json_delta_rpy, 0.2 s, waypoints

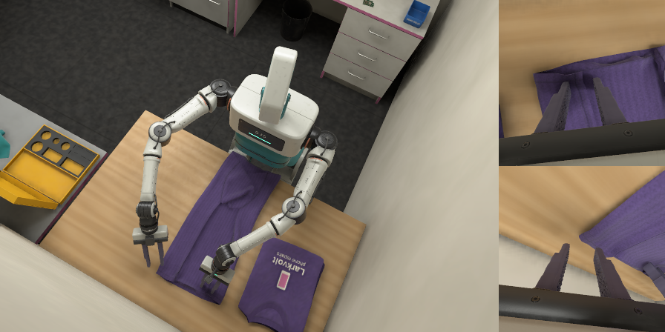R 747 -141 866, 51 36 -78, -58 82 0, 42. L 723 90 822, 41 -7 -91, 0 -100 8, 39. Base. Camera 865 214 2456, -39 -13 -91, -47 88 8

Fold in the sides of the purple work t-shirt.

{"right": {"position": {"x": 0.1, "y": 0.3, "z": -0.6}, "rotation": {"roll": -0.1, "pitch": 0.0, "yaw": 0.1}}, "left": {"position": {"x": 0.0, "y": 0.0, "z": -2.0}, "rotation": {"roll": -0.2, "pitch": -0.1, "yaw": 0.0}, "grip": 0.28}, "base": {"forward": -0.1, "left": 0.0, "turn_left": 0.0}}
